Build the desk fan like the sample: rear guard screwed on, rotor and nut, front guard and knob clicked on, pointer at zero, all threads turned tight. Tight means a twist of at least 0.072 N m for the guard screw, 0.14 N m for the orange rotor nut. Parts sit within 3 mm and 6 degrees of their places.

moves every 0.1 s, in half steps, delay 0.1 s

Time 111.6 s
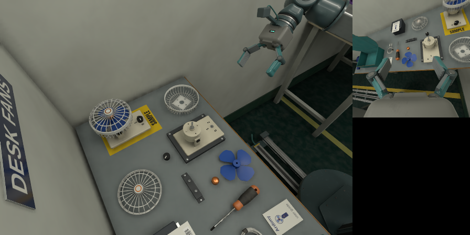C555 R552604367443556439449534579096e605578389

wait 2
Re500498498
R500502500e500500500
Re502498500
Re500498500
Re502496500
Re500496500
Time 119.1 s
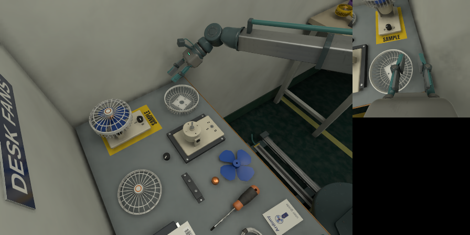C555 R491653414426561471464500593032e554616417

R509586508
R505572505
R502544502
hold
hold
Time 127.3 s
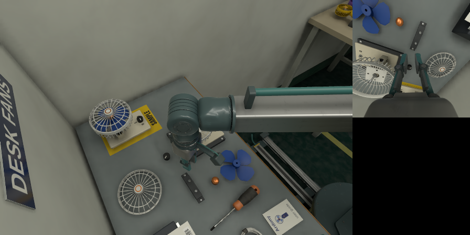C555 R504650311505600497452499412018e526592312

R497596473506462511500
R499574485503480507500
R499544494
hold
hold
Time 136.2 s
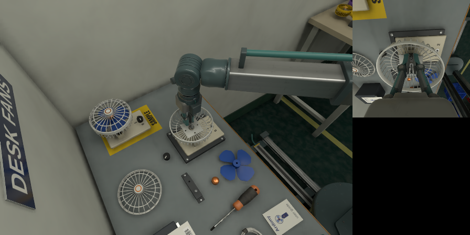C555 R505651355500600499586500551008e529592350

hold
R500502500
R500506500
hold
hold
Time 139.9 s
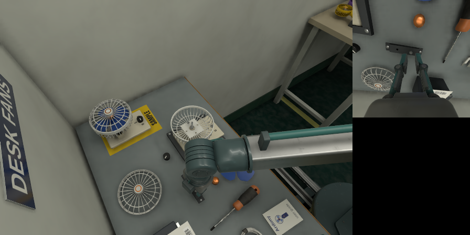C555 R509664299500600500569500428019e534604300

R500512502
R500524502
R500534502
R500536502
R500526502
hold
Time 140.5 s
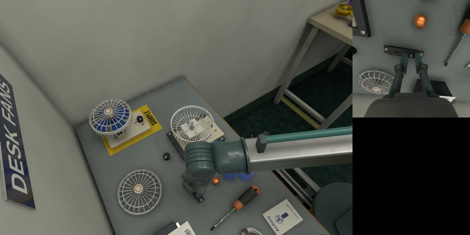C555 R509669300500600500569500428019e534609301

R500506500
hold
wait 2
R500500500500500500481
hold
hold
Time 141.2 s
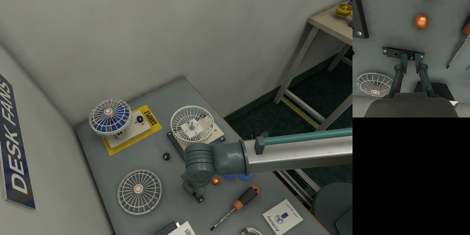C555 R509670300500600500569500428018e534610301

hold
hold
hold
hold
hold
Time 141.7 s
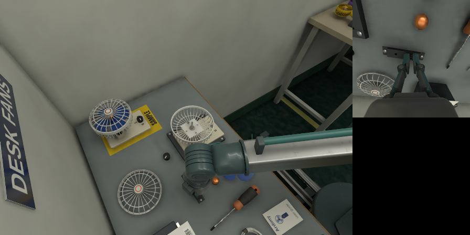C555 R509670300500600500569500428007e534610301

R500492500
R500474500
R501444504500504500500
R500410510500512500500
R501386525500528500500
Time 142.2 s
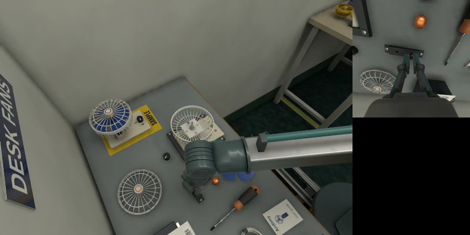C555 R509663300500600500568500426007e534603301

R502374543500550500500
R502378564500572500500
R503394580500590500500
R503416592500604500500
R503436598500610500500
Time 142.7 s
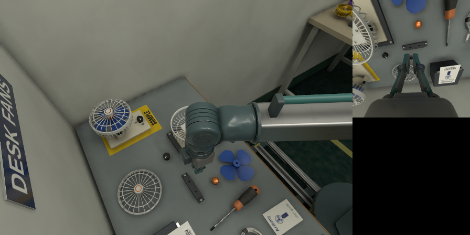C555 R510639315500600500517500401007e535583312

R503454598500612500500
R503464598500614500500
R503474598500614500500
R503484600500614500500
R502502594500606500500
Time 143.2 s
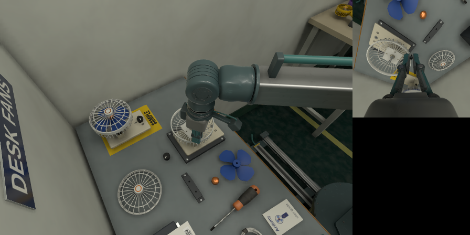C555 R511633333499600500449499414007e536576330

R502528584502594500500
R502548564502572500500
R501556537502544500500
R501548518500522500500
R501530506
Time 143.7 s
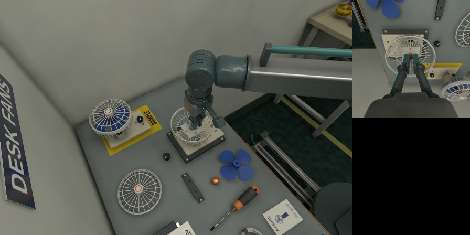C555 R511641345499600500416500447007e536583340

hold
hold
hold
hold
R500514498
R500528498
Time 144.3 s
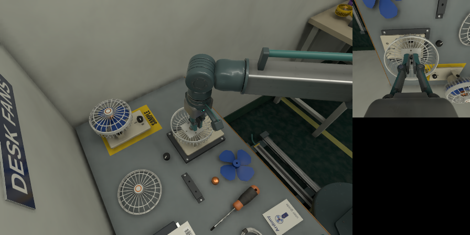C555 R511643345499600500415499448007e536585340

R500538500500500498500
R500540500
R500534500
R500528500
R500518500
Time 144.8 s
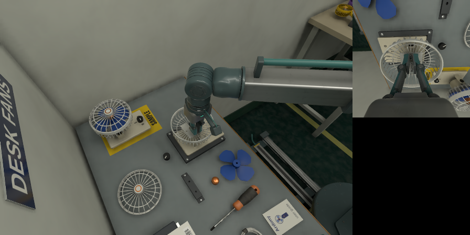C555 R511650345500600500415500448007e536592340

hold
R500504500
hold
hold
R500498500500500500538
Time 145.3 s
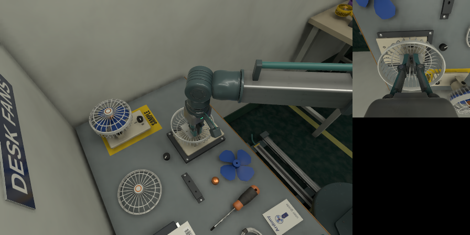C555 R511651345500600500415500448007e536593340

hold
hold
hold
hold
hold
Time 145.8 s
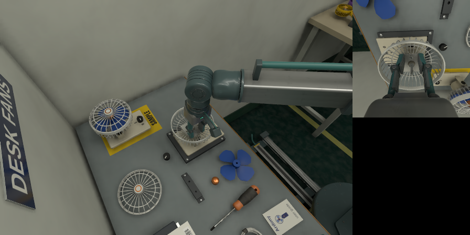C555 R511651345500600500415500448046e536593340

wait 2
R500492500
R500478500
R500454498498502500500
R503428496496504499500
R514420482489514496500
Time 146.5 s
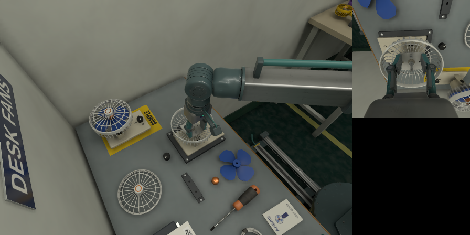C555 R511647345500600500415500448046e536587340

R534428462476532489500
R554456439461552482500
R568484421447568482500
R576510413438576484500
R579524407433580489500
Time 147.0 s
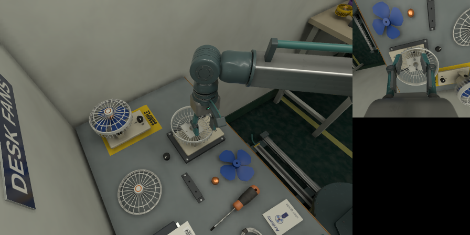C555 R520637334505597477403499475046e543582344

R579532405431580497500
R578534403430580505500
R577536405430580513500
R577536405431582521500
R577538407434582528500
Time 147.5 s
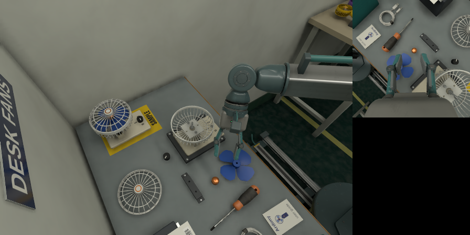C555 R535643315479576438405499530046e575600344

R579544409438582535500
R573556418446576538500
R566572433456566536500
R549580456470552529500
R533576476482534517500
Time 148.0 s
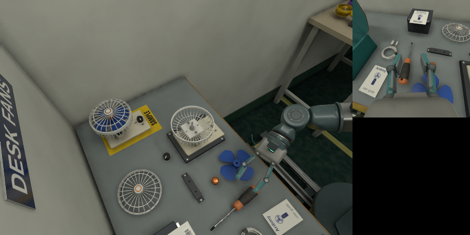C555 R549654297432538437432500573046e613626327

R518556491
hold
R502514498
hold
hold
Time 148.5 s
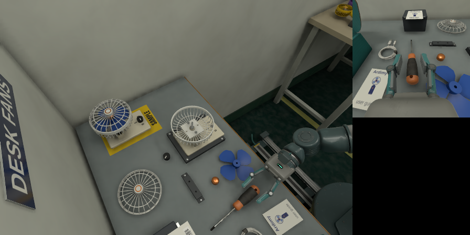C555 R552662295424531444441500581046e618634324

hold
R498510500
R496520499
R494538499
R492548498
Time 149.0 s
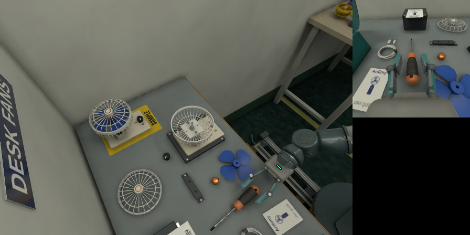C555 R552665295424531443441500580046e617636324

R494548499
R496540497502500502500
R500526498
hold
R500504500
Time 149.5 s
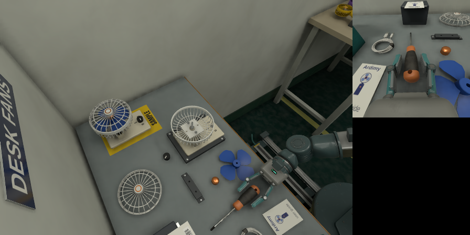C555 R551672295423531444441499580046e616643324

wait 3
R500500500500500500460
R500500500500500500460
R500500500500500500460
R500500500500500500460
R500500500500500500466
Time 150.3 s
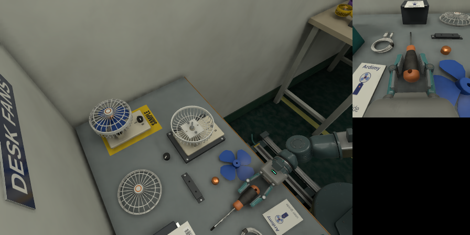C555 R551672295423531444441499580033e616643324

hold
R500498500
R500486500
R500472502500496498500
R495458505505484493500
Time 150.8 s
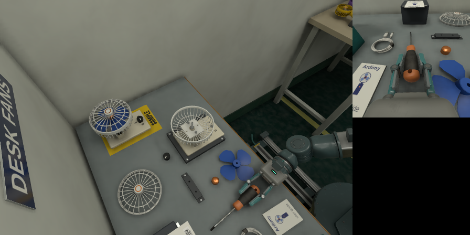C555 R551671295423531444441499580032e616641324

R491446513511464488500
R483432523522438482500
R477418536534414474500
R472408548546396472500
R471402557556384476500
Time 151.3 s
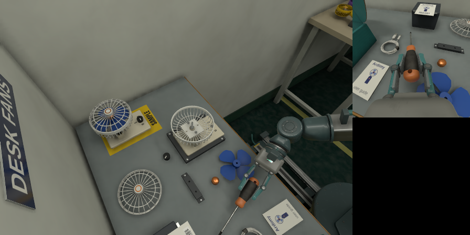C555 R548659298452546426416498554032e594621337

R469400563562378483500
R468398563564376494500
R464400560564374506500
R461404556560372516500
R458410551554370525500
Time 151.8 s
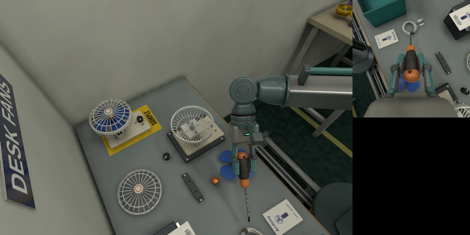C555 R542640310515580442404497472032e555589337

R456412547547368531500
R457414543536366537500
R460412539523364537500
R462410540514360535500
R464410540506358530500
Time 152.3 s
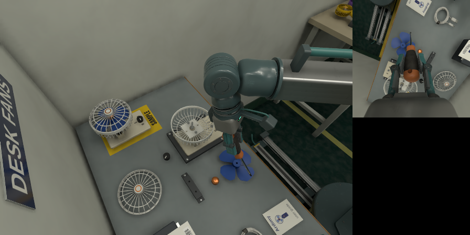C555 R533622319525596489465498406032e544567323

R466412540501358527500
R468418541495358524500
R468430541492358519500
R466442540489358516500
R464458540485358513500
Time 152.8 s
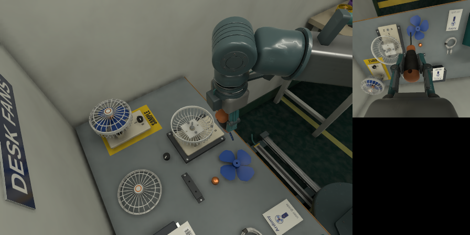C555 R526605328507600505567499425032e546552323

R462468540481358513500
R461482541478358508500
R460494541477358504500
R460504541476358499500
R460512541474358495500
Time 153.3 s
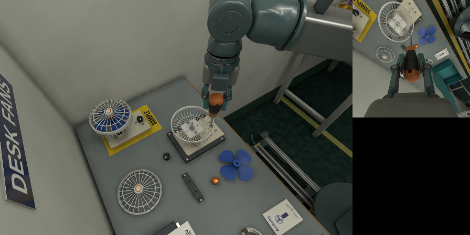C555 R518601337503600493599498515032e541548337

R460520541476360489500
R460526541478364486500
R465528534483382484500
R472526529488406488500
R482528519494440491500
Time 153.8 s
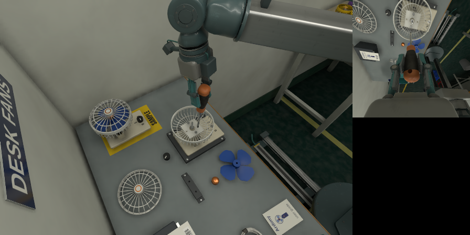C555 R511605344519598488557499582032e523554346

R492532511497468495500
R497526504
hold
hold
hold
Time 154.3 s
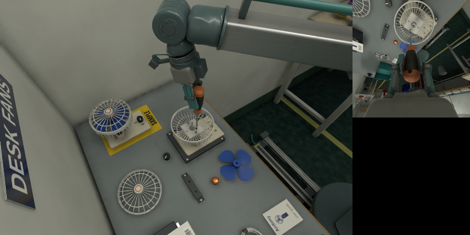C555 R510610346524597491539499592032e520558346

hold
R498512500
R498522502500498498500
R498528502
R500526502500502498500
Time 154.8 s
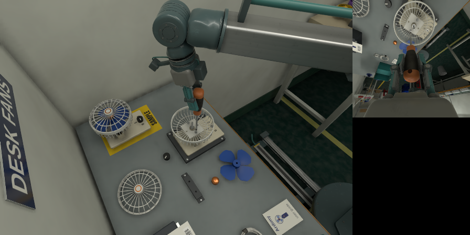C555 R509613346524597491539499592032e520560346

R502518500500524500500
R502508502500550500500
R503506505500584500500
R503506505500614498500
R506506503500632498500
